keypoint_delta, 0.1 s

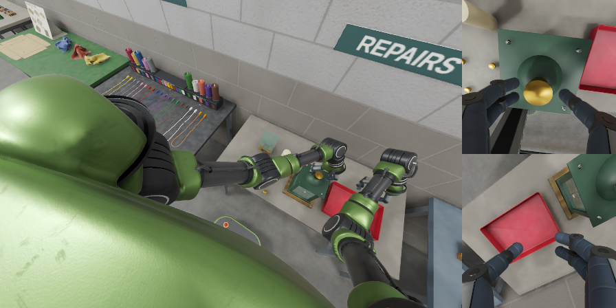R 640 725 189, 0 100 0, -52 0 85, 46, tips 0 -32 146, 12 31 146, -12 31 147. L 471 776 294, -4 100 2, 85 4 -52, 56, tips 0 38 145, 12 -36 146, -12 -36 146. Base. Camera 1018, 0 88 48, 100 0 0

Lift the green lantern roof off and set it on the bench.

R500500500498500504503500496t500501500i500499500m500500500 L500510501505500497498500502t500500500i500499500m500499500 B500500500
